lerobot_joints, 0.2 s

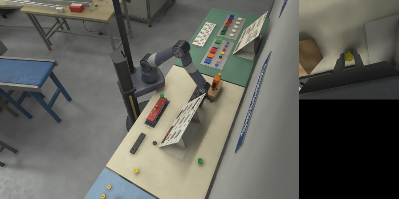R joints 56 54 84 0 42 -3, 329 -397 23, 0 0 -100, -80 -60 0, 28. Torso joints 577. Base. Camera -300 -1101 1356, 17 57 -81, 92 -39 -9
{"j1.pos": 55.9, "j2.pos": 54.4, "j3.pos": 84.0, "j4.pos": 0.1, "j5.pos": 41.6, "j6.pos": -3.0, "grip.pos": 26, "t1.pos": 576.5, "forward.pos": 0.0, "left.pos": 0.0, "turn_left.pos": 0.0}

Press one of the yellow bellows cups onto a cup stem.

{"j1.pos": 55.9, "j2.pos": 54.4, "j3.pos": 84.0, "j4.pos": 0.1, "j5.pos": 41.6, "j6.pos": -3.0, "grip.pos": 1, "t1.pos": 576.5, "forward.pos": 0.0, "left.pos": 0.1, "turn_left.pos": 0.0}
